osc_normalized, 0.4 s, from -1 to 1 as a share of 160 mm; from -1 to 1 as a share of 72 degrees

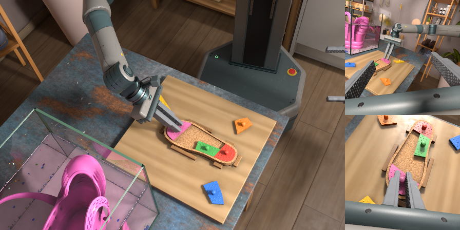R 696 -135 62, -3 61 -79, 100 5 0, 13. L 531 269 260, 20 -98 -7, -90 -21 38, 128. Camera 1275 126 1124, -49 -23 -84, -32 95 -7

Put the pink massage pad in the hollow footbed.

[-0.002, -0.018, -0.016, 0.000, 0.002, 0.039, 1.00, 0.000, 0.000, 0.000, 0.000, 0.000, 0.000, -1.00]
